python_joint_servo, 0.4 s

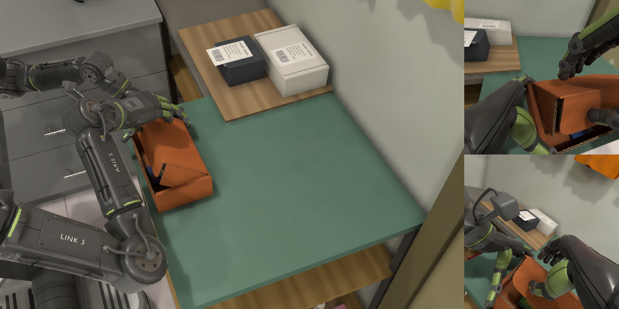R joints 50 19 -70 130 12 -88 69, 395 58 907, 22 26 -94, 91 30 30, 43, tips 16 17 125, 21 75 125, 4 76 125, -12 76 122, -28 78 109. L joints 7 33 -22 123 41 -62 55, 411 90 811, -5 -67 -74, -100 -2 10, 96, tips 20 36 107, 24 -128 108, 4 -126 111, -12 -124 111, -29 -118 91. Torso joints 371. Base. Camera 295 -752 1728, 22 60 -77, 93 -37 -1
right.servo_j([0.869, 0.340, -1.217, 2.262, 0.207, -1.544, 1.199])
right.gripper.move(0.043)
right.move_thumb(0.016, 0.017, 0.125)
right.move_index(0.021, 0.075, 0.125)
right.move_middle(0.004, 0.076, 0.125)
right.move_ring(-0.012, 0.076, 0.122)
right.move_little(-0.028, 0.078, 0.109)
left.servo_j([0.114, 0.582, -0.388, 2.140, 0.724, -1.079, 0.953])
left.gripper.move(0.096)
left.move_thumb(0.020, 0.036, 0.107)
left.move_index(0.024, -0.128, 0.108)
left.move_middle(0.004, -0.126, 0.111)
left.move_ring(-0.012, -0.124, 0.111)
left.move_little(-0.029, -0.118, 0.091)
torso.move(0.371)
base.move(0.000, 0.000, 0.000)

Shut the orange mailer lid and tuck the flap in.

right.servo_j([0.780, 0.339, -1.469, 2.257, -0.298, -1.545, 1.277])
right.gripper.move(0.041)
right.move_thumb(0.013, 0.019, 0.124)
right.move_middle(0.004, 0.075, 0.126)
right.move_little(-0.028, 0.078, 0.110)
left.servo_j([0.092, 0.572, -0.399, 2.124, 0.706, -1.054, 0.944])
left.move_thumb(0.015, 0.031, 0.111)
left.move_index(0.021, -0.124, 0.112)
left.move_middle(0.004, -0.125, 0.112)
left.move_ring(-0.012, -0.121, 0.112)
left.move_little(-0.029, -0.119, 0.092)
